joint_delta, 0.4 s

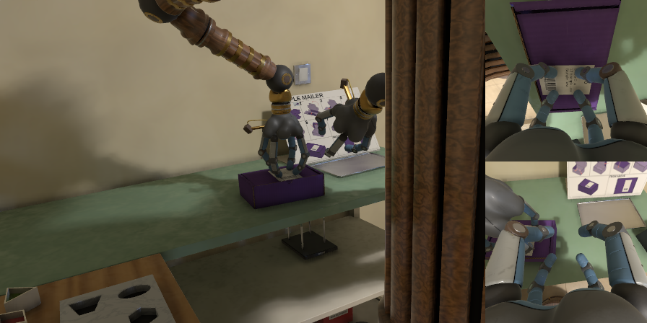R joints 62 46 -122 137 -15 -90 -152, 577 -92 1026, 82 2 -57, -39 -71 -58, 71, tips 0 -45 179, 46 0 179, 0 45 179, -46 0 178. L joints 23 93 -122 100 85 -57 -59, 641 57 940, 3 0 -100, 73 69 2, 56, tips 0 37 179, 37 0 178, 0 -38 179, -37 0 179. Torso joints 466. Base. Camera -524 498 1299, 94 -25 -25, -28 -96 -9

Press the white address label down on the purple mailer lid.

R500500501499501501500501t500500500i500500500m500500500r500500500 L494494502485504496510501t500500500i500500500m500500500r500500500 B500500500
